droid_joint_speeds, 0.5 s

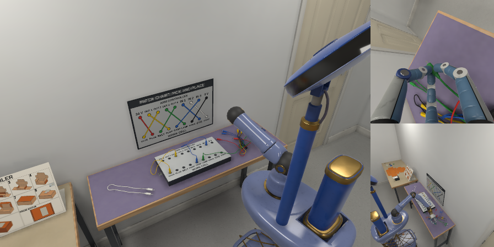R joints -9 64 -43 97 -24 23 -73, 483 -366 71, -9 -73 -68, 9 67 -73, 7, tips 0 -9 144, 13 4 146, -12 4 146. Torso joints 592. Base. Camera -356 830 1157, 69 -45 -57, -58 -81 -6

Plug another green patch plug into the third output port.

[-0.02, -0.36, -0.03, 0.07, -0.08, 0.18, -0.17, 1.00, 0.000, 0.000, 0.000, -0.002, -0.001, 0.001, 0.000, 0.000, 0.000, 0.000, 0.000, 0.000, 0.000]
